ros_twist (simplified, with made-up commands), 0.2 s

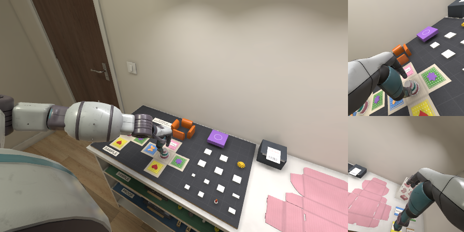R 631 -441 534, 0 0 -100, 100 0 0, 119, tips 21 -14 152, 30 130 154, 6 130 155. L 553 457 84, 0 0 -100, -99 -16 0, 19, tips 21 -31 153, 23 -85 155, 9 -55 86. Base. Head 39 37. Camera 142 55 722, 62 51 -60, 63 -77 0

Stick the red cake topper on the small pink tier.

right_twist: {linear: {x: 0.000, y: 0.000, z: 0.000}, angular: {x: 0.00, y: 0.00, z: 0.00}}
right_gripper: {position: 0.119}
right_thumb: {thumb_x: 0.000, thumb_y: 0.000, thumb_z: 0.000}
right_index: {index_x: 0.000, index_y: 0.000, index_z: 0.000}
right_middle: {middle_x: 0.000, middle_y: 0.000, middle_z: 0.000}
left_twist: {linear: {x: -0.018, y: -0.131, z: 0.021}, angular: {x: 0.00, y: 0.00, z: -0.30}}
left_gripper: {position: 0.020}
left_thumb: {thumb_x: 0.000, thumb_y: 0.000, thumb_z: 0.000}
left_index: {index_x: 0.000, index_y: 0.000, index_z: 0.000}
left_middle: {middle_x: 0.000, middle_y: 0.000, middle_z: 0.000}
cmd_vel: {linear: {x: 0.000, y: 0.000}, angular: {z: 0.00}}
head: {pan: 0.00, tilt: 0.00}
